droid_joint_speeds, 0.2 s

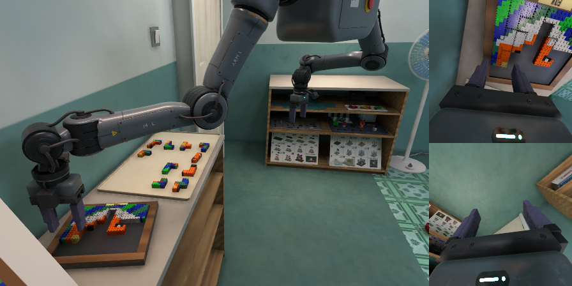R joints -18 43 0 107 -82 -50 96, 266 -378 29, 0 0 -100, 0 100 0, 94. L joints 8 23 69 68 11 -92 57, 199 753 63, 0 1 -100, -66 -75 -1, 52. Torso joints 502. Base. Camera -403 839 481, 67 -62 -40, -69 -72 -2

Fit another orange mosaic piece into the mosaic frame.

[0.00, 0.00, 0.00, 0.00, 0.00, 0.00, 0.00, 0.00, -0.14, -0.44, -0.30, 0.77, 0.15, -0.35, 0.11, 0.41, 0.000, 0.000, 0.000, 0.00]
